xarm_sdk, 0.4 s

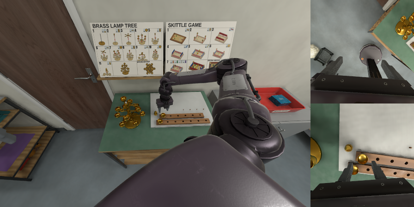R 444 -395 110, 2 0 -100, -39 -92 -1, 52. L 415 231 503, 0 0 -100, 0 -100 0, 110. Base. Head -39 50. Camera 115 -50 753, 50 -40 -77, -62 -78 0
right.set_servo_cartesian([443.8, -394.7, 109.7, -179.7, -1.1, -23.2])
right.set_gripper_position(401)
left.set_servo_cartesian([415.5, 230.9, 502.7, -179.9, 0.1, 0.0])
left.set_gripper_position(850)
base.move(0.0, 0.0, 0.0)
head.move(-38.6, 50.0)

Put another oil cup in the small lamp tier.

right.set_servo_cartesian([441.7, -396.5, 81.6, -180.0, -0.1, -24.6])
left.set_servo_cartesian([415.8, 231.0, 502.7, -179.9, 0.1, 0.0])
